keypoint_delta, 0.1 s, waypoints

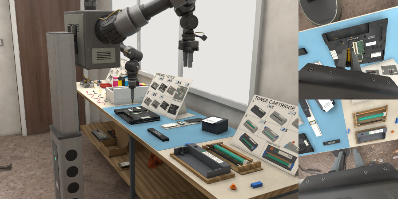R 195 216 1611, 0 100 0, 48 0 -88, 30. L -111 501 2095, 0 100 0, -1 0 100, 14. Base. Camera 1457, 0 24 97, 100 0 0

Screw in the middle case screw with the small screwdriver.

R501500500500501500499501499 L499503499515500478485500518 B500500499
